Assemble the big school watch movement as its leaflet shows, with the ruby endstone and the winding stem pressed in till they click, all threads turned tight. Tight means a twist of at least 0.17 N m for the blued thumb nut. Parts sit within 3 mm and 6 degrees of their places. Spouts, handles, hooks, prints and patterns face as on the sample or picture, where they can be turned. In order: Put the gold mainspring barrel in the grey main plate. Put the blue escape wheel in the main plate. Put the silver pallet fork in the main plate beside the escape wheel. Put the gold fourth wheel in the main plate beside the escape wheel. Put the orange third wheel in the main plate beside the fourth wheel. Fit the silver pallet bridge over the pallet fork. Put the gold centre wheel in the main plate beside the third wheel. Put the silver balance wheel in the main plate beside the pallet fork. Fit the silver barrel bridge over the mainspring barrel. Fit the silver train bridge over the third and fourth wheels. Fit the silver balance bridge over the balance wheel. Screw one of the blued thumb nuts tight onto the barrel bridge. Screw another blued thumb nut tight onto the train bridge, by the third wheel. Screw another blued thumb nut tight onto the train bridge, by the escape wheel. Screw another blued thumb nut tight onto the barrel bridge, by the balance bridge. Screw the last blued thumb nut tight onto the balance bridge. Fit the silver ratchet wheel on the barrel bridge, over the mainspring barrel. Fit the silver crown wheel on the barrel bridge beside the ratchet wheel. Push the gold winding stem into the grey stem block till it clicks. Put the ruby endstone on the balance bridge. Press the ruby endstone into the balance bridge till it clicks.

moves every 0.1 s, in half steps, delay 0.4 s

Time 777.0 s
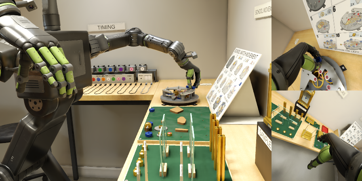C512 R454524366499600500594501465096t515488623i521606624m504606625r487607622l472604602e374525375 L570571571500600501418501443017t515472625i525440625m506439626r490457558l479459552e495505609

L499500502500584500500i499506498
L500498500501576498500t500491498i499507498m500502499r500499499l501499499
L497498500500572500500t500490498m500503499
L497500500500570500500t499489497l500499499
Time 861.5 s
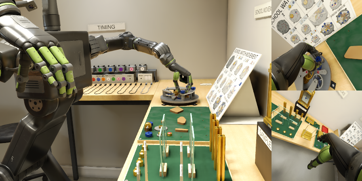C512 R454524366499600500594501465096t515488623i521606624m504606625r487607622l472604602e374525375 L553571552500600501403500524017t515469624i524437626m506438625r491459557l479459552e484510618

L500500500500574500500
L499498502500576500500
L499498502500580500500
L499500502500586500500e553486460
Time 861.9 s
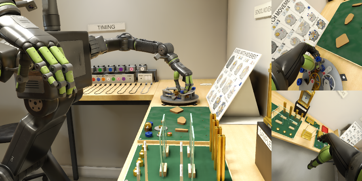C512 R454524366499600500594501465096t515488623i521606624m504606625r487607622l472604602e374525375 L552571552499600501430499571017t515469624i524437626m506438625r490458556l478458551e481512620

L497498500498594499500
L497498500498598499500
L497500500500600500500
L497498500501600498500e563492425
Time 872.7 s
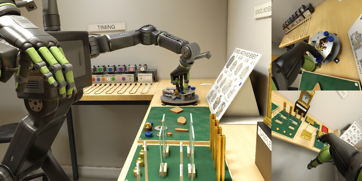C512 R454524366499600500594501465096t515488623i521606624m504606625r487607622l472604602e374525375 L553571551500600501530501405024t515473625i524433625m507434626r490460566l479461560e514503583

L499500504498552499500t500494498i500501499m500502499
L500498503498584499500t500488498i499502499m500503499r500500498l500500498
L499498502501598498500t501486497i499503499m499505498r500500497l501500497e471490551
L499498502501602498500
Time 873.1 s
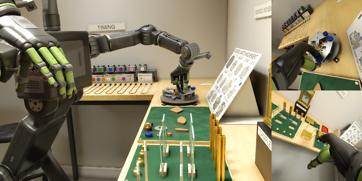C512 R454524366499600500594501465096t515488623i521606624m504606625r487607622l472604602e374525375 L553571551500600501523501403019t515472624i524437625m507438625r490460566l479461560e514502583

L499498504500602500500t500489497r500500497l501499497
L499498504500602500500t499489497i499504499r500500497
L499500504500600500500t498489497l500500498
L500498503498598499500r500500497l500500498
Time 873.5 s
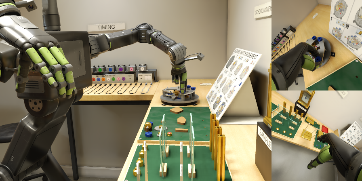C512 R454524366499600500594501465096t515488623i521606624m504606625r487607622l472604602e374525375 L553571551501600500456501410017t516469624i524437625m506438625r490460563l479461557e508500593

L500498503498598499500
L500498503498596499500t498490497r500499497l500499498
L500498503498590499500
L500498503498584499500
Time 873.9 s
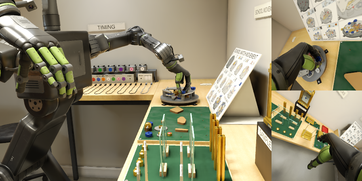C512 R454524366499600500594501465096t515488623i521606624m504606625r487607622l472604602e374525375 L553571551500600500410500456017t516469624i523437625m506438625r490460561l479461555e498503606

L500498503498578499500t497490497r499499499l500499499
L502498501498572499500
L502500501500572500500
L500498503500570500500m501506498r500499499l500499499
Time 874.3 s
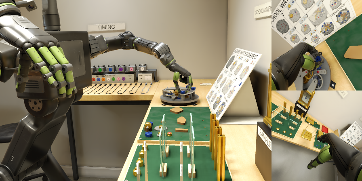C512 R454524366499600500594501465096t515488623i521606624m504606625r487607622l472604602e374525375 L552571551500600501403500524017t516469624i523436625m505437625r491459558l479460553e484510618

L500498503500572500500
L502500501500576500500
L500500500500580500500
L499498502499586502500
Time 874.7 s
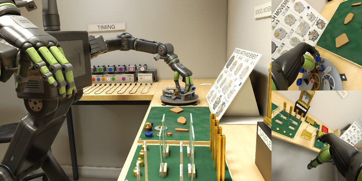C512 R454524366499600500594501465096t515488623i521606624m504606625r487607622l472604602e374525375 L552572552500600501435499576017t515469624i523436625m506437625r490458557l478459552e482511620

L499498502499592502500e562486449
L500500500500596500500
L500498500501600498500
L497498500501602498500
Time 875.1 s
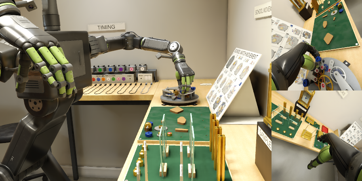C512 R454524366499600500594501465096t515488623i521606624m504606625r487607622l472604602e374525375 L552572552500600501481499598017t515469624i523437625m507437626r490458556l478458551e487510616

L497500500500578500500e548496438
L497500500500538500500
hold
hold
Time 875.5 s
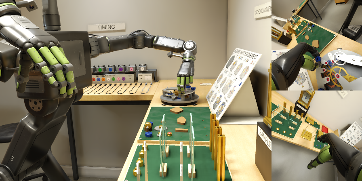C512 R454524366499600500594501465096t515488623i521606624m504606625r487607622l472604602e374525375 L552572552500600501559500581017t514469624i523437625m507437626r490458556l478458551e504509600

hold
L499498502502490501500t500495499i500502499m500503499
L499498502500476500500t501500500i500499500m500501500
L499498502500444500500t500502500i500498500m500498500
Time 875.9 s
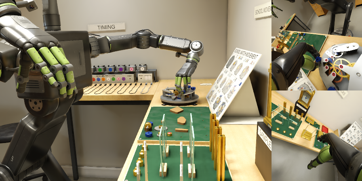C512 R454524366499600500594501465096t515488623i521606624m504606625r487607622l472604602e374525376 L552572552499600500572500570017t514469624i523437625m507437625r490458556l478458551e507508596

L499498502500416500500t500503500i500497500m500497500
L497498503500404500500
L499498502498404499500t500501500i500499500e433502564
L499498502498406499500r500501502l500502502
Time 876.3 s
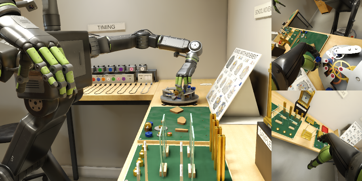C512 R454524366499600500594501465096t515488623i521606624m504606625r487607622l472604602e374525376 L552572552499600501562500579019t514471625i523436625m507437626r490458556l478458551e506508598

L498498499498412499500t501500500l500502503
L498496499500418500500l500501504
L498496499499422502500r500500502l501500502
L499498502497426500500l501501502
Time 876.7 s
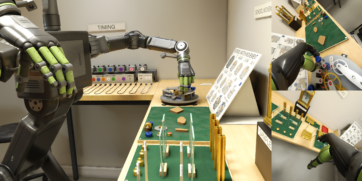C512 R454524366499600500594501465096t515488623i521606624m504606625r487607622l472604602e374525375 L552572552499600501496499600024t514473624i523434625m507434626r490458556l478458551e493509611

L499500502500428500500r500499504l501501503
L499498502500428500500r500500504l501501503
L500496500500426500500l500500502
L502498501500422500500r500500502l500500502
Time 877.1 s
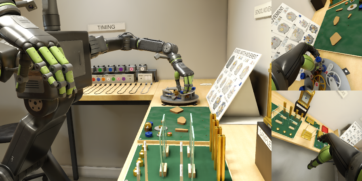C512 R454524366499600500594501465096t515488623i521606624m504606625r487607622l472604602e374525375 L552572552499600501440499580024t515473624i523434625m507434626r490459559l478460555e483511619

L502498501500416500500r500500502
L502498501500408500500
L500500500500404500500r500501501e565478452
L500500500500402500500r500501501
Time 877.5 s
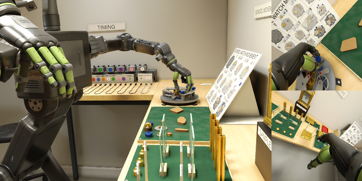C512 R454524366499600500594501465096t515488623i521606624m504606625r487607622l472604602e374525375 L552571552500600500407500537024t515473624i523434625m507434626r490459563l479461558e481512620

L500498500502400501500e575474427
L500500500500398503500
L499498502502398501500e560482425
L499498502502398501500
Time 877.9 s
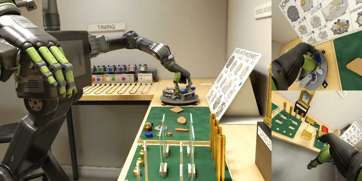C512 R454524366499600500594501465096t515488623i521606624m504606625r487607622l472604602e374525376 L553571551501600500405501470024t515473624i523434625m507434626r490459565l479461559e491509613

L499498502499398502500e543500434
L499500502499398502500e535496438
L499500502499400502500e528480440
L499498502500426500500
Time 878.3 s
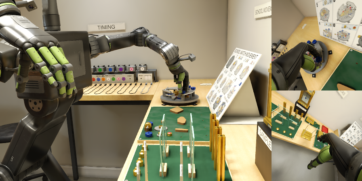C512 R454524366499600500594501465096t515488623i521606624m504606625r487607622l472604602e374525375 L553571551501600500451501413024t515473624i523434625m507434626r490460565l479461559e505505598

L499496502500466500500r500500501e507492482
hold
hold
Lt500498500m500502500
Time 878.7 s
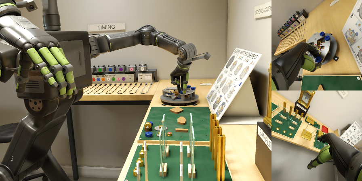C512 R454525366499600500594501465096t515488623i521606624m504606625r487607622l472604602e374525375 L553572551501600500523500403024t515473624i523434625m507434626r490460565l479461559e513503585

Lt500495500i500504500m500506500
L499498502500502500500t500495500
L499498502500508500500t501500500i500504500m500506500
L497498503500520500500t501497499i500501500m499502499
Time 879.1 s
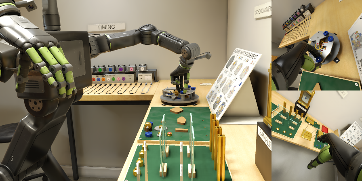C512 R454524366499600500594501465096t515488623i521606624m504606625r487607622l472604602e374525375 L553572551500600501530500405024t515473624i523434625m507434626r490460566l479461559e514502582

L499498502498552499500t501492498i500502499m499504498r500500499l500500499
L500500503498584499500t500487496i499504498m499505497r500500497l501500497e479486539
L500498503501598498500t500488497
L499498502501600498500t499489497r500500497
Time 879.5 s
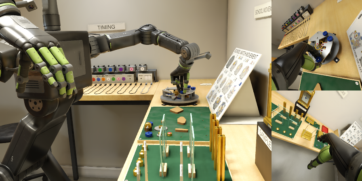C512 R454524366499600500594501465096t515488623i521606624m504606625r487607622l472604602e374525375 L553571551500600501526501403019t515472625i524437626m507438626r490460566l479461559e514502583

L497498503500600500500r500500497l501500498e456500567
L499498502500600500500i500504499r500500497l500500498e447516575
L500498503500600500500
L500498503498600499500t498490497r500500497l500500498
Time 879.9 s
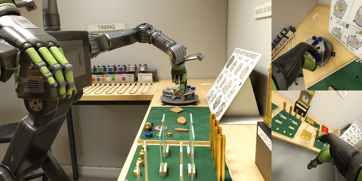C512 R454524366499600500594501465096t515488623i521606624m504606625r487607622l472604602e374525376 L553572551501600500456501410017t516470624i523437625m506439625r490460563l479461557e508500594

L499498502498598499500
L499498502498596499500r500499497l500499498
L499498502498590499500
L500498503498584499500
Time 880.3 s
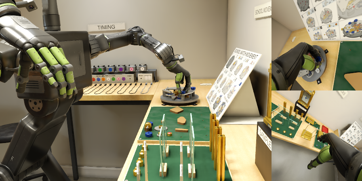C512 R454524366499600500594501465096t515488623i521606624m504606625r487607622l472604602e374525375 L553571551500600500410500456016t516470624i524437625m506439625r491460561l479461555e499503606

L500498503500578500500t499491498r499499499l500499499
L499498502501574498500
L499498502500572500500
L499498502499572502500r500499499l500499499
